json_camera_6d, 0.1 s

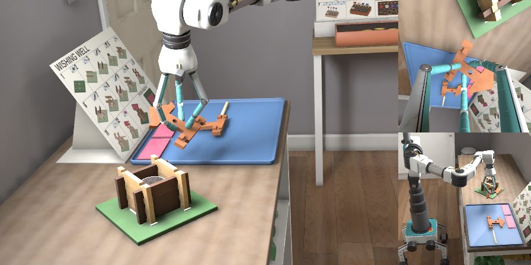R -42 -21 1280, 3 83 56, -91 -22 36, 25, tips 0 -17 197, 19 8 199, -18 8 199. Base. Camera 1383, -10 -92 -38
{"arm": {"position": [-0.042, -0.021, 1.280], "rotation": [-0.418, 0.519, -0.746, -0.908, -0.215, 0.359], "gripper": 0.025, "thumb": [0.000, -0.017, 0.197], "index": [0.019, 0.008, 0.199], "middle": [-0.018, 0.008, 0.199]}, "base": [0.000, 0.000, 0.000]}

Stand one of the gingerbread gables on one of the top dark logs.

{"arm": {"position": [-0.057, -0.025, 1.243], "rotation": [-0.503, 0.523, -0.688, -0.856, -0.412, 0.312], "gripper": 0.011, "thumb": [0.000, -0.017, 0.197], "index": [0.011, 0.007, 0.197], "middle": [-0.011, 0.006, 0.197]}, "base": [0.000, 0.000, 0.000]}
